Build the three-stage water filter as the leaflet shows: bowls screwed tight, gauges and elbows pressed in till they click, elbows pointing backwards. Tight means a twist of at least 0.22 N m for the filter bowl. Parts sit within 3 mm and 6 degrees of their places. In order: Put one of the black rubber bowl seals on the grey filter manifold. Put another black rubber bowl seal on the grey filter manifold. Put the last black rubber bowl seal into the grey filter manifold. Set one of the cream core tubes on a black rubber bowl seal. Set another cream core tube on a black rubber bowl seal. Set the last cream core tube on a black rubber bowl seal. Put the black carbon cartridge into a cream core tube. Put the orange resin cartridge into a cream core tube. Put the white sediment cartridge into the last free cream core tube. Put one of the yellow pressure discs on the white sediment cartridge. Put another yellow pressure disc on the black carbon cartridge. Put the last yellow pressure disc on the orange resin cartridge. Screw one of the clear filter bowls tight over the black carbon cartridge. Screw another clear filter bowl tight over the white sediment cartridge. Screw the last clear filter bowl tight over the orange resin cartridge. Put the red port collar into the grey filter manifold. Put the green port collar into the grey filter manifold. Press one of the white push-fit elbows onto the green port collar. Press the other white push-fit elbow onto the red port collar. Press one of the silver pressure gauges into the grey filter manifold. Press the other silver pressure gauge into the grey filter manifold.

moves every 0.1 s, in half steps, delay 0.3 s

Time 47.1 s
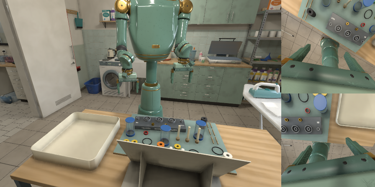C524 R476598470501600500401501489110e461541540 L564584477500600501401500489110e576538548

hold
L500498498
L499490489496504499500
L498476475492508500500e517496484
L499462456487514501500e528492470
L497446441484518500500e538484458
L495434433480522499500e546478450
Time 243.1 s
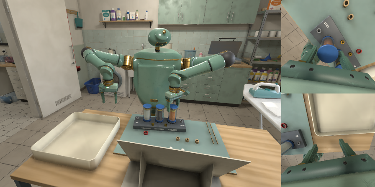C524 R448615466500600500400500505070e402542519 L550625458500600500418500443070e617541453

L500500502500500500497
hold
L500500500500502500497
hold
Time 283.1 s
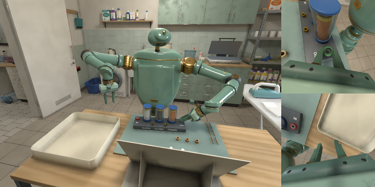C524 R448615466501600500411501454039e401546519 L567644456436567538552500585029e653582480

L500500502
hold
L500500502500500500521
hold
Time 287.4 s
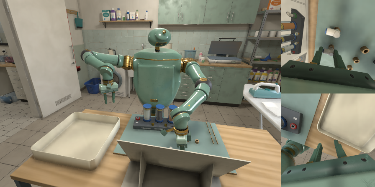C524 R448615466501600500411501454039e401546519 L552650389517599496521500598034e588577445

L514416548500564500500
L518438566502586498500
L520460576502598498500e590482520
L517472578500602498500
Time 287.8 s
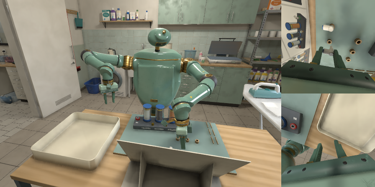C524 R448615466501600500411501454039e401546519 L553637392516598493535501594034e596570444

L517478580502602498500
L517480580502602498500
L518482582502604498500
L518480582502604498500
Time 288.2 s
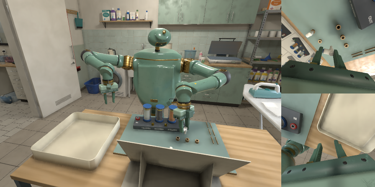C524 R448615466501600500411501454039e401547519 L556627407509598484587501550034e616566449

L516480582502602498500
L516480584502604500500
L517482586502604500500
L517482586502604498500
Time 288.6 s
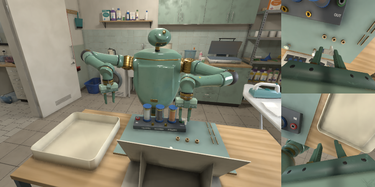C524 R448615466501600500411501454039e401547519 L560622424496598483597500476034e631568456

L518484584502602498500
L519488586502604498500
L516504573502588500500
L511530550502558500500
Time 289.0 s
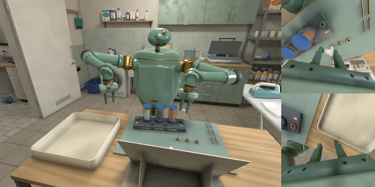C524 R448615466501600500411501454039e401547519 L563618442485598490553499415034e642570464

L507534524500532500500
L502518511
hold
hold
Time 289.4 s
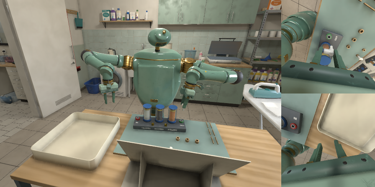C524 R448615466501600500411501454039e401547519 L567619457482598501494500400034e647572470

L500500500
L500512500502500498500
L500532500
L500546502502500500500e501516504
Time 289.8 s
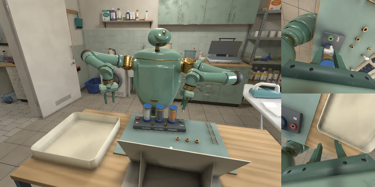C524 R448615466501600500411501454039e401547519 L567621459482598502488499401034e648573471

L502554502
L502554502502500500500
L500546502
L500534500
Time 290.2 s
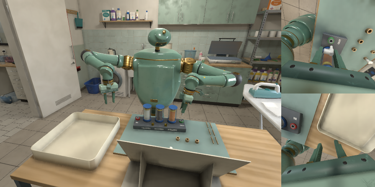C524 R448615466501600500411501454039e401547519 L567629459483598503488501401034e647576471

L500524500
L500520500
L500520502
L502516502
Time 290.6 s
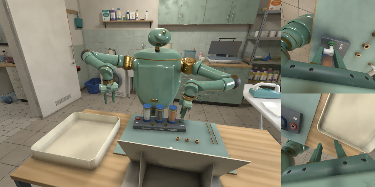C524 R448615466501600500411501454039e401547519 L567639459483598504488502401034e647581472

hold
hold
hold
L500512500
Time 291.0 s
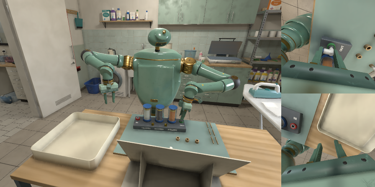C524 R448615466501600500411501454039e401546519 L567641459483598503488501401034e647582472

L500518500
L500520500
L500524500
hold
hold
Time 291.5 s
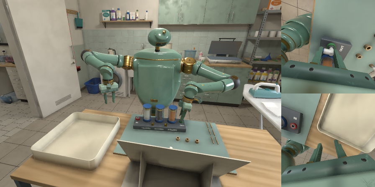C524 R448615466501600500411501454039e401546519 L567642459483598503488501401034e647582472

L502514502
L502508502
L500504502
L500502502
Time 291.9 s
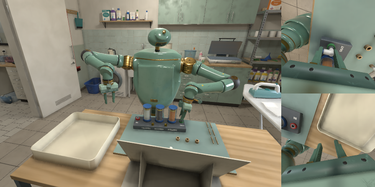C524 R448615466501600500411501454039e401547519 L567642459483598503488501401035e647583472

hold
hold
L500500500
hold
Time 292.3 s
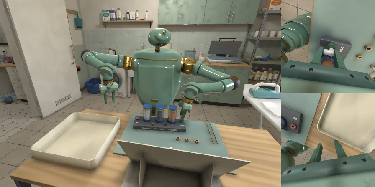C524 R448615466501600500411501454039e401547519 L567642459483598503488501401034e647583472

L500498500
hold
hold
L500500500500500500500
L500504500
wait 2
R481490504 L500504500500500500515
R457482511 L500500500
R426490518 L500476500
R404502524502500500500 L500444502
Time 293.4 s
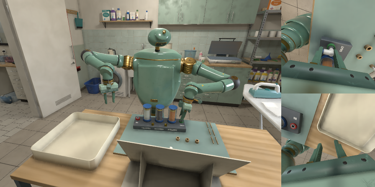C524 R448615466501600500411501454039e401546519 L567642459483598503488501401034e647583472

R396508526 L500416502500498498500
R398510526 L499402496500492498500
R413508523 L491404475501470496500
R435506516 L481420455502442492500
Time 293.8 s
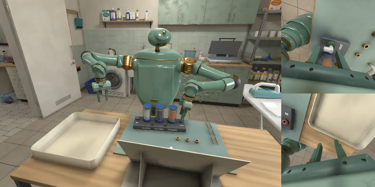C524 R436613468501600500411501454039e396550531 L567639458483598503488501401049e647580472

R463504508 L473454437503418488500
L472490426505406489500
L470512425507402489500
R502498500 L470522425507400489500
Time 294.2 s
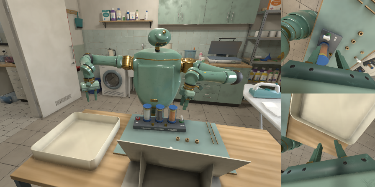C524 R415615474501600500411501454039e394557542 L565617453485599500511502401049e644570466

L469526427508400490500e439482462
L467528427510400492500e436484465
L465528429512400494500
L465528429513400499500
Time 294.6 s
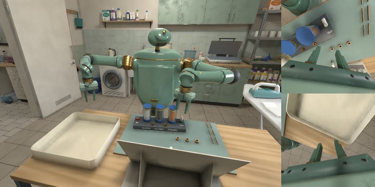C524 R414615474501600500411501454039e393557543 L559618437496600499574502433049e631566456

L465528429512400501500
L464530430512400503500
L462528430511402507500
L459528427510400508500
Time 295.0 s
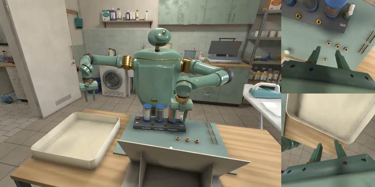C524 R414615474501600500411501454039e393557543 L551624422499600507600501502049e617564449

L460528423508398510500
L463530426506404512500
L472536444502428511500e464518494
L483540467499456506500
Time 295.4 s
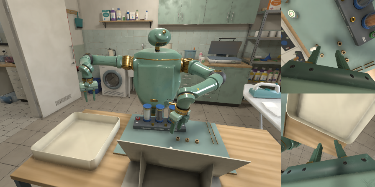C524 R414615474501600500411501454039e393557543 L543630406488599513571499570049e604566445

L493526484497478503500
hold
hold
hold
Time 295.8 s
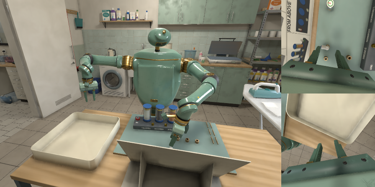C524 R414615474501600500411501454039e393557543 L537637394477597506525499597049e596570444

hold
L500500500
L500508498
L499522496500496500500
L499536496
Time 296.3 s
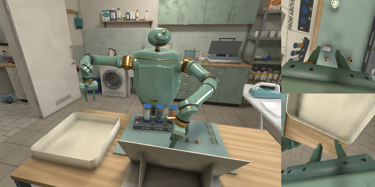C524 R414615474501600500411501454039e393557543 L537638393476597505522501598049e596571444

L500542498500498500500
L500540502
L500528500
L500516500
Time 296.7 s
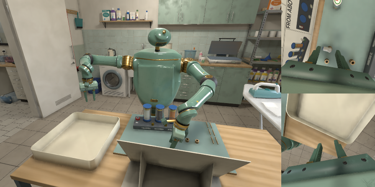C524 R414615474501600500411501454039e393557543 L537643392476597504520500598049e595574445

hold
hold
hold
L502500502500498500476
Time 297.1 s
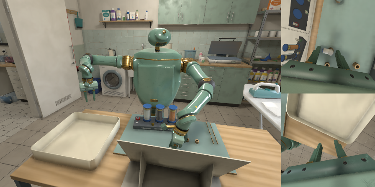C524 R414615474501600500411501454039e393557543 L537650392476597505520500598049e593578445

hold
hold
hold
L500484500
L500456500
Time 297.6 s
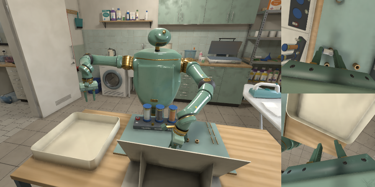C524 R414615474501600500411501454039e393557543 L537650392476597504519500598034e593578445

L490438518500520500500
L474438550500554500500e501466494
L460446575500582500500e493470496
L453454590500596498500
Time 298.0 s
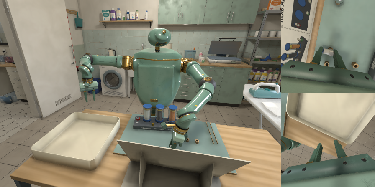C524 R414615474501600500411501454039e393557543 L537646392476597504519501598034e594576445

L452458594502602498500
L452460594502604498500
L453462592502604500500
L453462590500604500500
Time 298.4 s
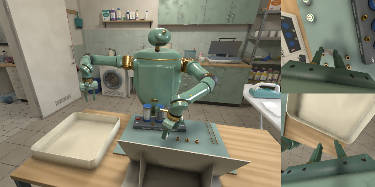C524 R414615474501600500411501454039e393557543 L529634406482597515566501575034e594570444

L453462588500604498500e442478503
L453462588500604498500
L452462587500602498500
L452460586502602500500
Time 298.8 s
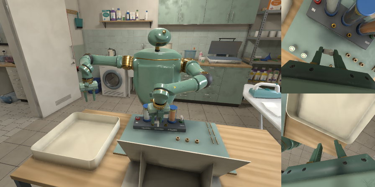C524 R414615474501600500411501454039e393557543 L520627423495597523599501517034e585567444

L452460584502600500500
L453462582500600498500
L451474581500600498500
L449490579500598500500
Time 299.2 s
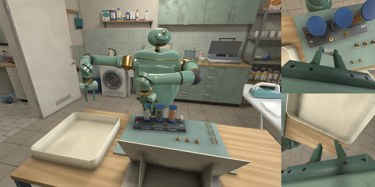C524 R414615474501600500411501454039e393557543 L508617444515597518576500435034e571563446

L459524563500578500500
L477568538500544500500
L490588516500520502500
L497580505
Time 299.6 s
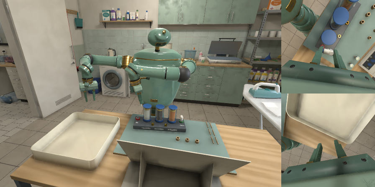C524 R414615474501600500411501454039e393557543 L497612462524597503510500400034e556562451

L500552502
L502522500
L502504500500500500500
hold
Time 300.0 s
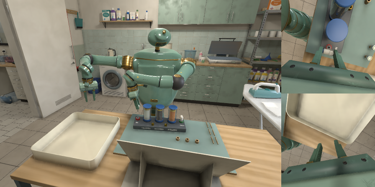C524 R414615474501600500411501454039e393557543 L494628467524597497488500401034e551576455

L500498500
L500508500502498500500
L500526502506496501500
L500536502
